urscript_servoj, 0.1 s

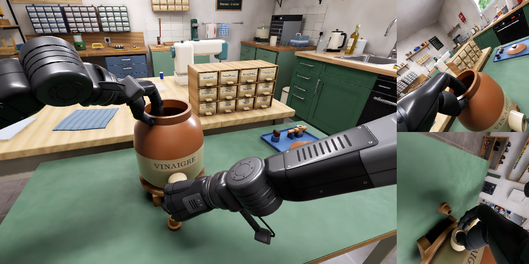R joints 137 17 -131 113 -157 8 -167, 521 68 99, 82 30 -49, -48 82 -30, 14, tips 15 33 124, 23 61 125, 6 62 125, -10 40 66, -22 39 60. L joints 120 47 -83 104 71 -62 43, 600 139 261, 33 -13 -94, -87 33 -35, 4, tips 15 -40 123, 25 -59 125, 6 -59 126, -10 -43 56, -22 -42 51. Torso joints 165. Base. Camera 187 6 469, 86 5 -50, 5 -100 -1
servoj([2.3931, 0.2988, -2.2894, 1.9698, -2.7325, 0.1468, -2.9137]) # right
rq_move(218) # right
set_thumb([0.015, 0.033, 0.124]) # right
set_index([0.023, 0.061, 0.125]) # right
set_middle([0.006, 0.062, 0.125]) # right
set_ring([-0.010, 0.040, 0.066]) # right
set_little([-0.022, 0.039, 0.060]) # right
servoj([2.0904, 0.8248, -1.4414, 1.8123, 1.2349, -1.0834, 0.7535]) # left
rq_move(244) # left
set_thumb([0.015, -0.040, 0.123]) # left
set_index([0.025, -0.059, 0.125]) # left
set_middle([0.006, -0.059, 0.126]) # left
set_ring([-0.010, -0.043, 0.056]) # left
set_little([-0.022, -0.042, 0.051]) # left
set_torso([0.165])
set_base([0.000, 0.000, 0.0000])

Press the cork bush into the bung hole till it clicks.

servoj([2.4132, 0.3529, -2.2767, 2.0688, -2.7194, 0.2203, -2.8934]) # right
rq_move(217) # right
set_thumb([0.015, 0.032, 0.124]) # right
set_little([-0.022, 0.040, 0.059]) # right
servoj([2.0888, 0.8295, -1.4425, 1.8219, 1.2388, -1.0864, 0.7540]) # left
rq_move(241) # left
set_thumb([0.015, -0.038, 0.123]) # left
set_index([0.025, -0.060, 0.125]) # left
set_middle([0.007, -0.060, 0.126]) # left
set_ring([-0.011, -0.043, 0.055]) # left
set_base([0.000, 0.000, -0.0002])
